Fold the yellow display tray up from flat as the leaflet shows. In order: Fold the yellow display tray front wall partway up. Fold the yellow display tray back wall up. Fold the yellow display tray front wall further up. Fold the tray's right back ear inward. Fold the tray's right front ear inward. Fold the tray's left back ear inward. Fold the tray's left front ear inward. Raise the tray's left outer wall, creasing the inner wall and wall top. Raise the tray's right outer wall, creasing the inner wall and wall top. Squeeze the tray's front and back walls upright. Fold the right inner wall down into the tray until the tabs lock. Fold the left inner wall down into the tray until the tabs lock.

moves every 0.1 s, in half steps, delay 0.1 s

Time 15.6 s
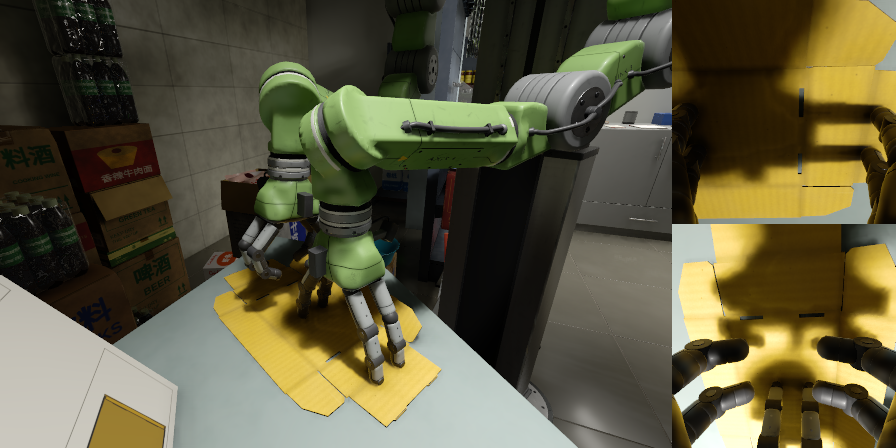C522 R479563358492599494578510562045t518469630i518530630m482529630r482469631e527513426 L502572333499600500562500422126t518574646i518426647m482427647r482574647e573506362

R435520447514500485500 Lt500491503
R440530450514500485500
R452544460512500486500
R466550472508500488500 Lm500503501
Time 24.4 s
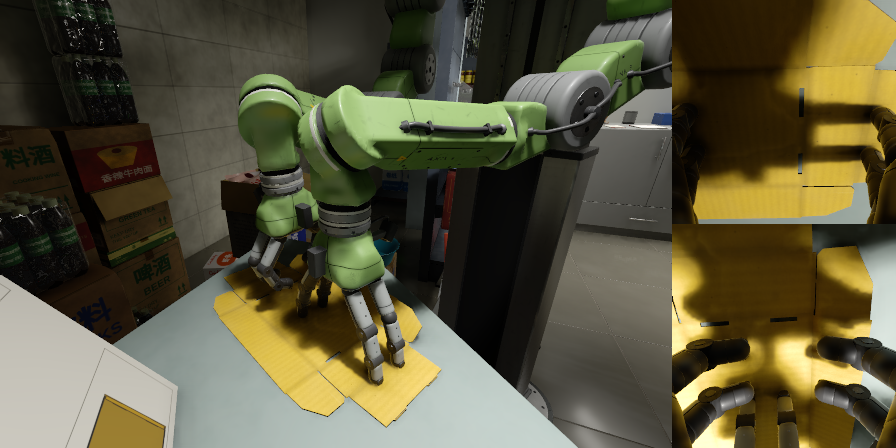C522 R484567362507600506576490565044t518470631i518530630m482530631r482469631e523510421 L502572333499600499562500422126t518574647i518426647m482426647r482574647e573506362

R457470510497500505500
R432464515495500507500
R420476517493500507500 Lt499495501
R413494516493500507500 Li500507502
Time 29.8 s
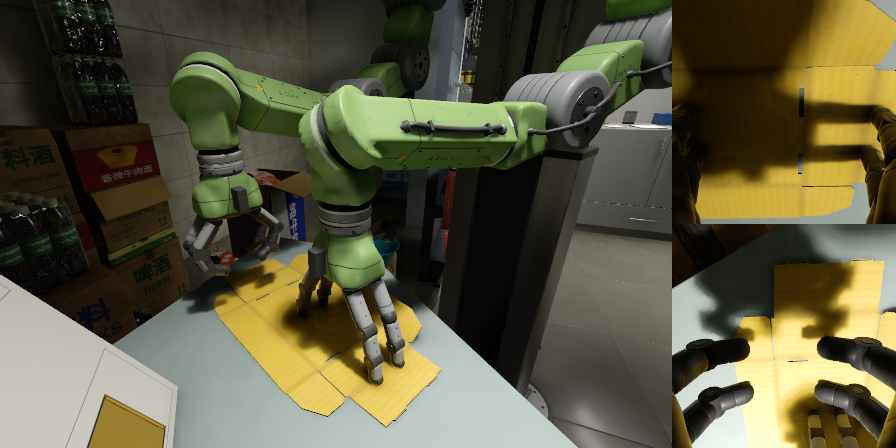C522 R461560358503600502576497565044t518470631i518530630m482530631r482469631e512504416 L502572333499600500562500422126t518574647i518426647m482426647r482574647e574506362

R510550421505500493500
R507568442505500495500
R505560471501500496500 Lr500499500
R502538489 Li500506502
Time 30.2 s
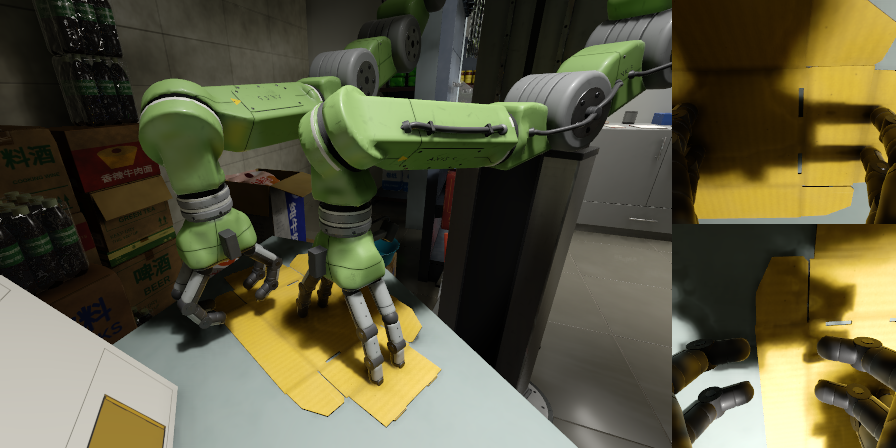C522 R463570344508599508575489565044t518470631i518530630m482530631r482469631e505494400 L502572333499600500562500422126t518574646i518426647m482426647r482574647e574506362

R500528500
R500524502
R505516505
R510510510
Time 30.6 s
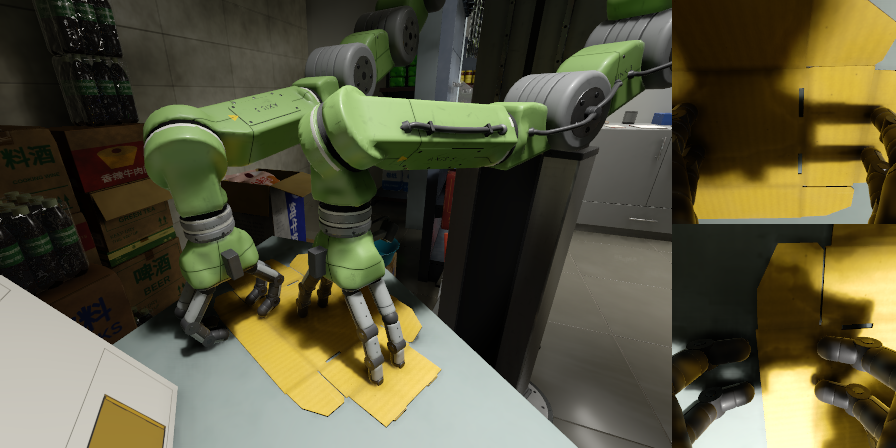C522 R463575343508599506575490565044t518470630i518530630m482530631r482470630e504492398 L502572333499600500562500422126t518574646i518426647m482426647r482574646e574506362

R515510514r500500501
R517510515502500500500t500499501 Lt500495502
hold
R510508508 Li500506501
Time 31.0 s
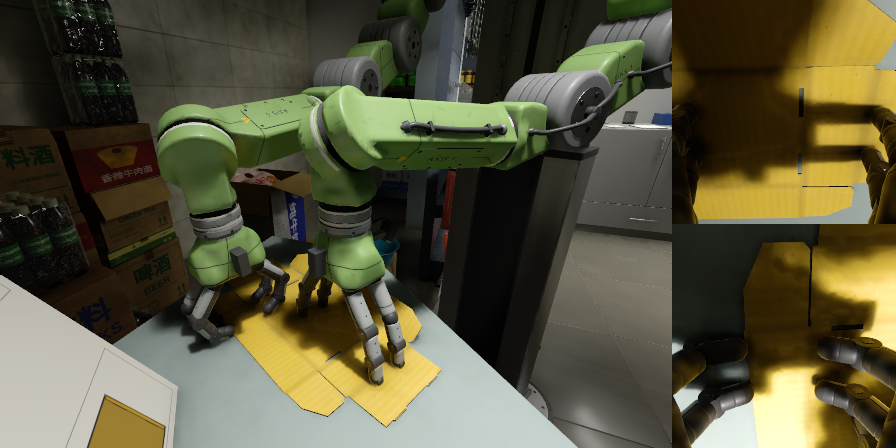C522 R465575345506600506575492565047t518467631i518530630m482530631r482468630e506497401 L502572333499600500562500422126t518574646i518426647m482426647r482574646e574506362

R507502507t500503500i500497499m500496499r500504499 Lt500494503
R507496507t500505499i500494498m500494498r500507498 Lm500502501
R507492507
R507490505t500506498i500496499m500496498r500509497 Li500506503
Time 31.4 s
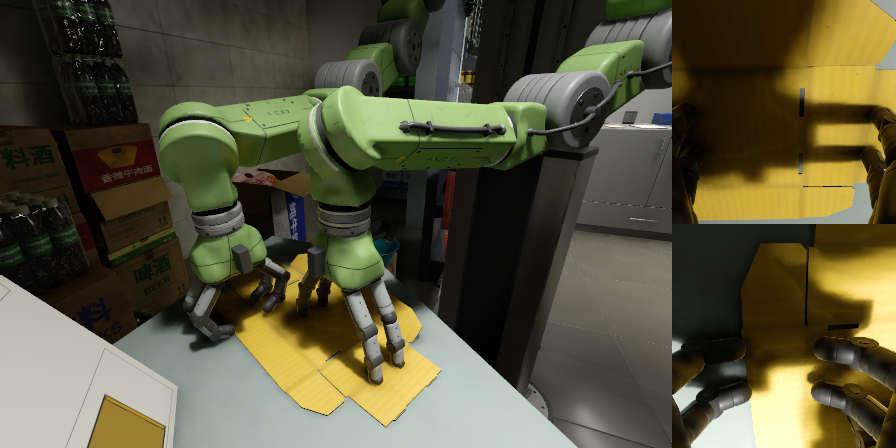C522 R466574345507600506575491565044t518467631i518527629m482526629r482468631e507498402 L502572333500600499562500421126t519575647i518426646m482426646r482574646e574506362

R507492505t500507497i500496499m500496499r500510497
R509488506
R512484508t500504498i500500501m500499500r500507498 Lr500498501
R512484508t500502499i500502501m500502501r500505499 Lt499494502
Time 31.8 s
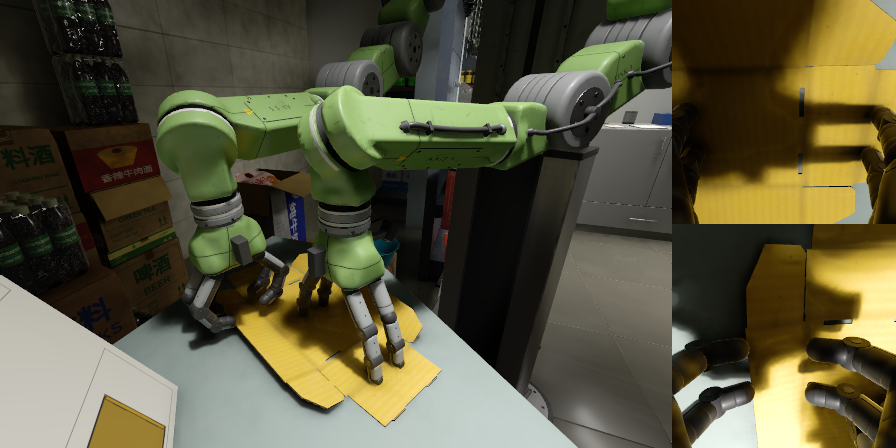C522 R466571346507600506575491565037t518469630i518523628m482522628r482470630e508498402 L502572334500600500561500421126t519574647i518426646m482426647r482574646e574506362

R497494494t500501500i500504502m500504502r500504500
R478504478t500499501i500507502m500507502r500499501
R473518476m500506501r500496501
R488532488
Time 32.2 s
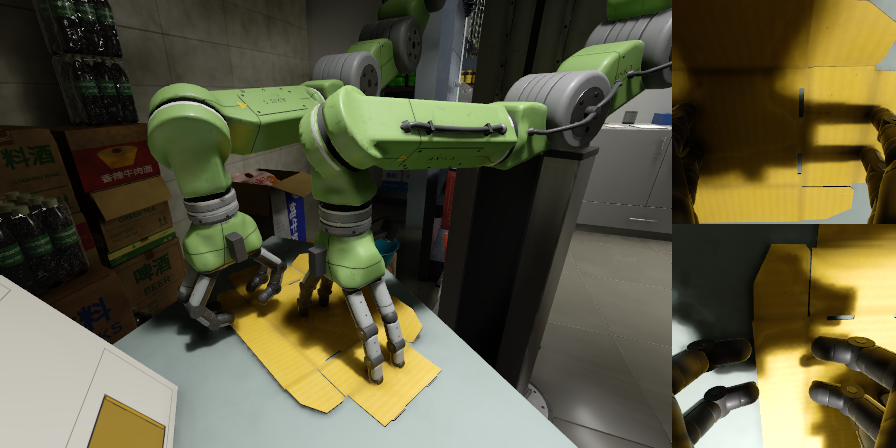C522 R464570344508599507575490565041t518470630i518528630m482527630r482472630e506495400 L502572334499600499561500421126t518574647i518426646m482426647r482574647e574506362

R505532507
R519516517 Lm500503501
R522496520 Lt500495502
R519478517
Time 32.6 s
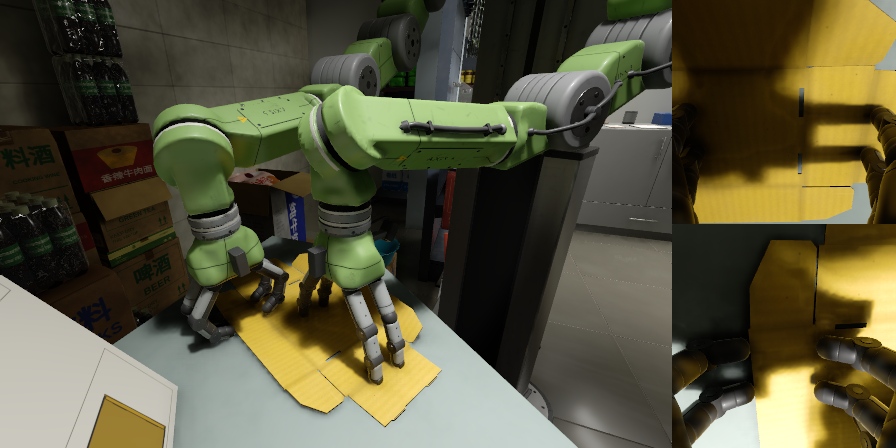C522 R466575345507600507575490565045t518469631i518530631m482530630r482469631e506496400 L502572334500600499561500421126t518574647i518426646m482426647r482574647e574506362

R522470518
R524470520
R531476525t500505498r500506499
R536484530t500507498r500507499 Li500507503
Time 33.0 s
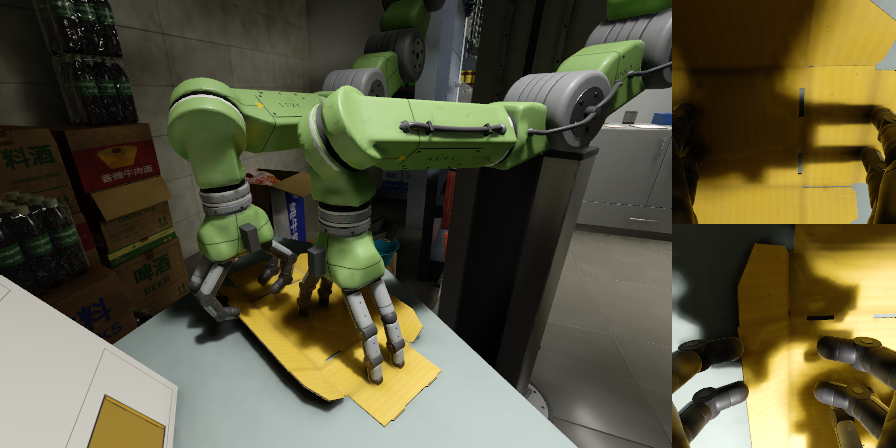C522 R469568348506600506575491565049t518465632i518530631m482530630r482465631e510501405 L502572334500600500561500421126t518574647i518426646m482426646r482574647e574506362

R539496533r500508499e528516531 Le506512501
R541508535t500507499
R536520532r500505501
R529520525 Lm500503501
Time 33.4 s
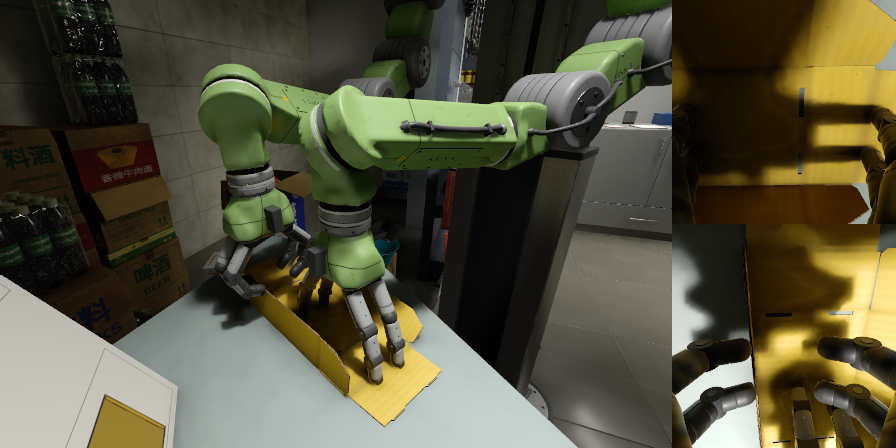C522 R476566354507600506575491565043t518471630i518530631m482530630r482471630e516504412 L502572334500600500561500421126t518574647i518426647m482426646r482574647e573506362

R517512515
R510504508r500501500
R505480503t500499500r500501500 Lt500495502
R510464508500500500500 Lt500495501
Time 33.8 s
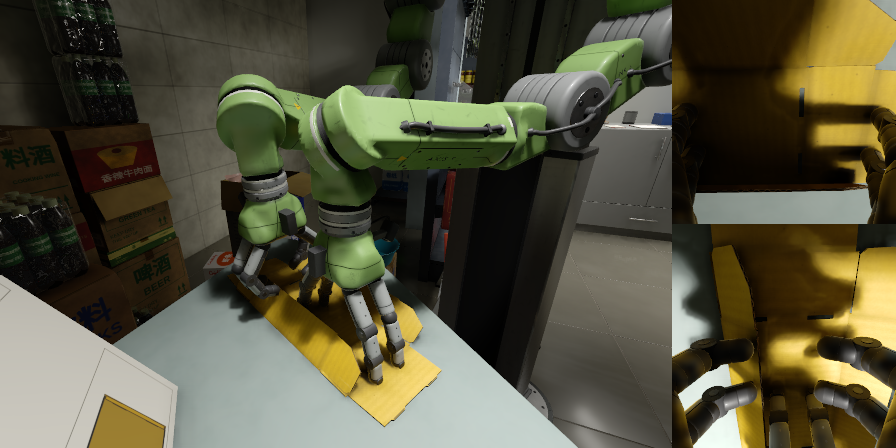C522 R479567357507600506575490565042t518472630i518530631m482530630r482472631e519507415 L502572334500600500561500421126t518574647i518426647m482426646r482574647e573506362

R529468525495500505500r500500499
R551484543492500510500t500498501r500498500
R563500553488500514500
R563512553488500514500 Lt501495502
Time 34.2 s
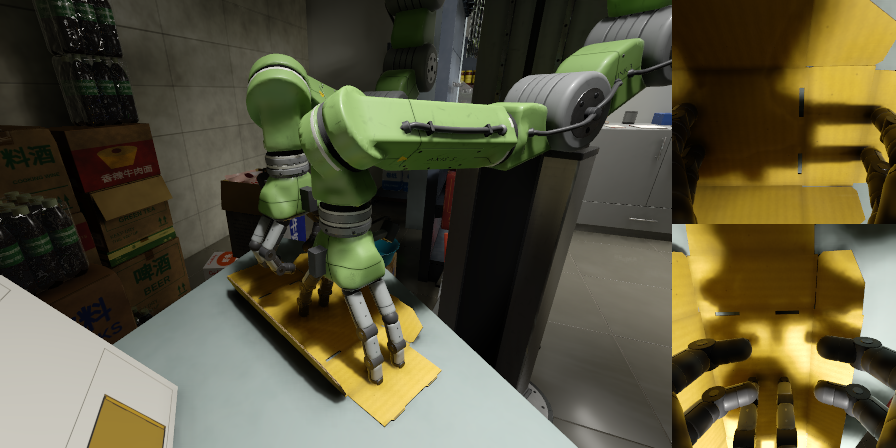C522 R486561363502600502576497565043t518471630i518530631m482530630r482471630e525510423 L502572334499600500561500421126t518575646i518426647m482426646r482574647e574506362

R551532545488500512500r500499500
R539548533490500512500r500499500
R522538518493500507500
hold
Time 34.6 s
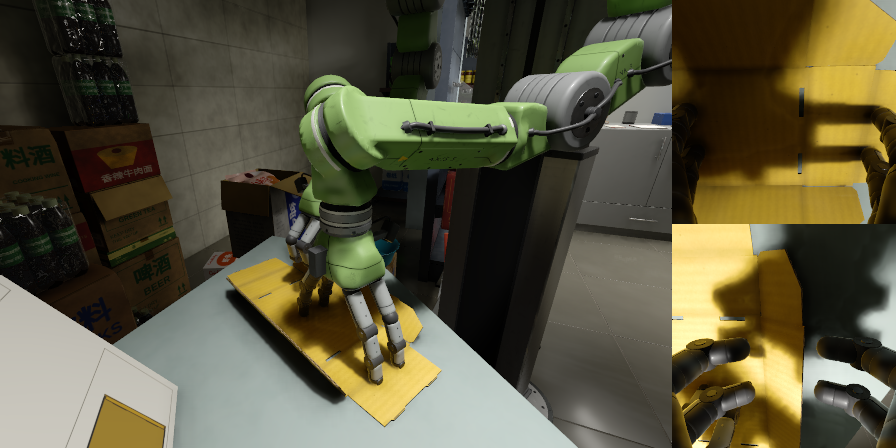C522 R496568372492599493575510565044t518470631i518530631m482530630r482470630e538518440 L502572334499600500561500421126t518575646i518426647m482426646r482574647e574506362

R500502498
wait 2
Lt500494503
R498502498
hold
Li500507502
Lm500503502
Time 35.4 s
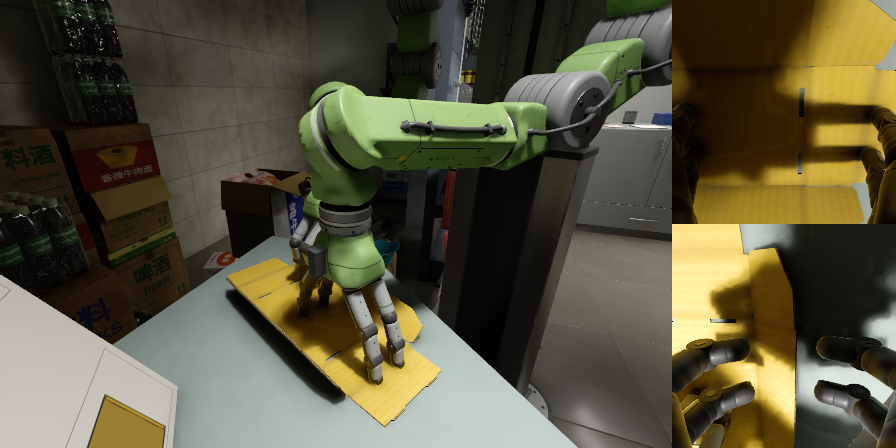C522 R496569372492599493575511565044t518470631i518530631m482530630r482470630e539519442 L502572334500600500561500421126t518574647i518426647m482426646r482574647e573506362

Lt501494502
hold
R500514498
R504534497500504500500
R499540494 Li500507503
R485528484
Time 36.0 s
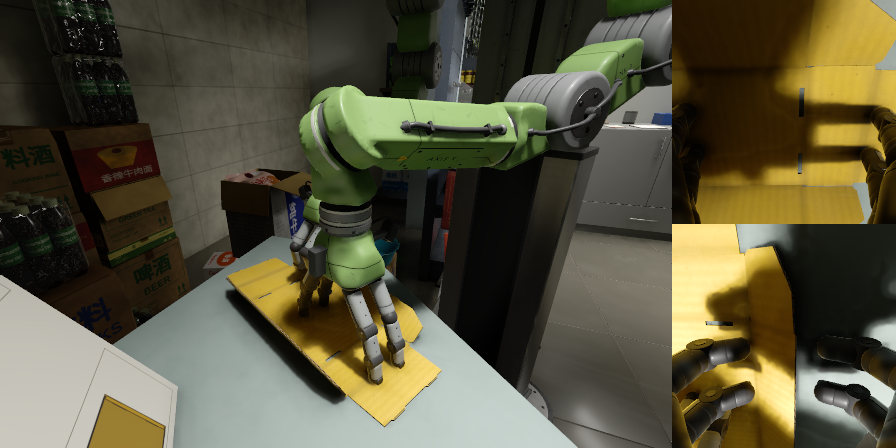C522 R497572372492599493576511564044t518470631i518530631m482530630r482470630e540520442 L502572334499600499561500421126t518574647i518426646m482426647r482574647e574506362

R478508480 Lm500504501
R476486480
R481472483
R481464483
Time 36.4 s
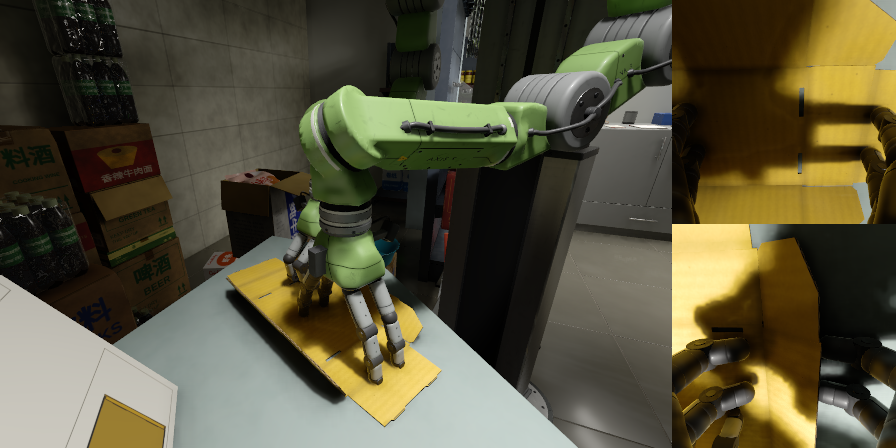C522 R493574369492599493576510564044t518470631i518530631m482530630r482470630e537520439 L502572334499600499561500421126t519574647i518426647m482426647r482574647e574506362

R478468480
R473472475 Lt500495502
R468480471
R466488470m500499500
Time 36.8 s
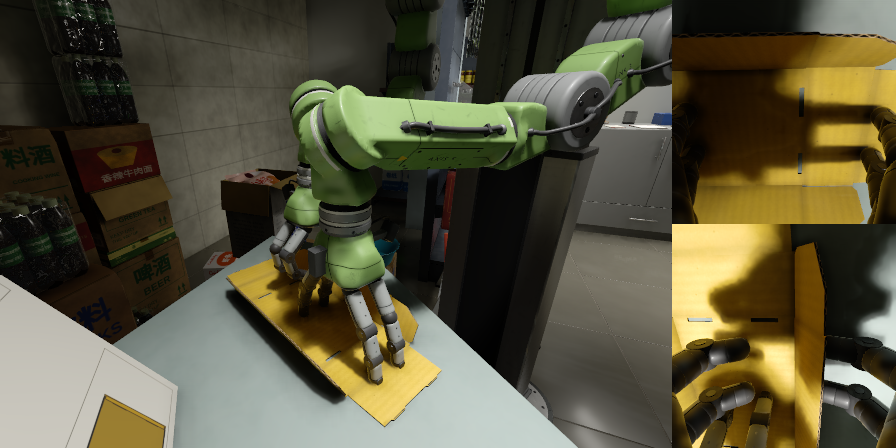C522 R489568365492599493576511564045t518470631i518531631m482531631r482470630e534517434 L502572334499600499561500421126t519574647i518426647m482426647r482574647e574506362

R466498472
R471508473i500498499m500498500
R478510480
R488508488i500497498m500497499
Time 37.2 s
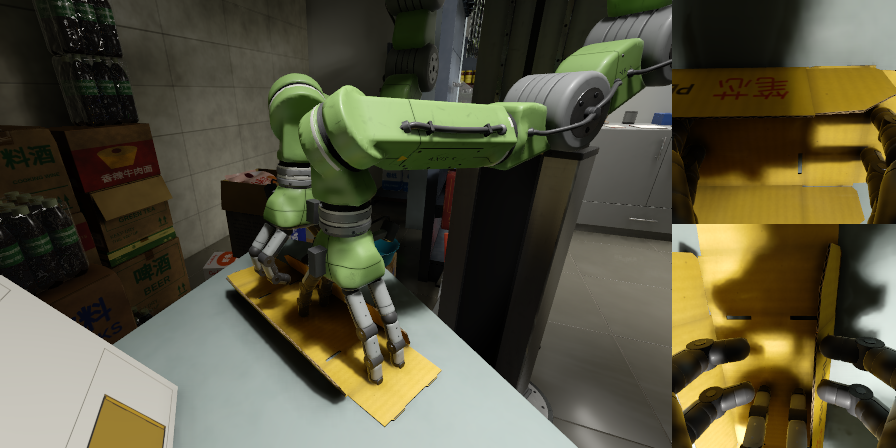C522 R482567360492599493576510564047t518470631i518532631m482532631r482470630e529515427 L502572334499600499561500421126t518575647i518426647m482426647r482574647e574506362

R490496492i500494498m500494499 Li500507503
R490476492m500492499
R473462495502502500500i500492499m500491499
R448468504504502497500i500492499
